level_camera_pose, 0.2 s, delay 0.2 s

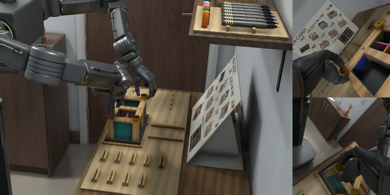R -94 747 1379, 0 100 -3, -16 3 99, 31, tips 12 17 104, 20 61 105, 5 62 105, -8 34 55, -18 33 49. L 21 749 1546, -2 100 1, -92 -2 39, 32, tips 13 -17 105, 20 -61 105, 6 -62 106, -8 -34 55, -18 -33 50. Base. Camera 868, 2 44 90, 100 -4 0
R477687595500600497484503599031t500500500i500500500m500500500r500500500l500500500 L505687636498600501408498539032t500500500i500500500m500500500r500500500l500500500 B500500500

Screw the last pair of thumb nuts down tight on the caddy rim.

R477687595500600500437500577018t500507500i500493500m500492500l501500501 L506687636500600500400500491007t500495499i500504500m500505499
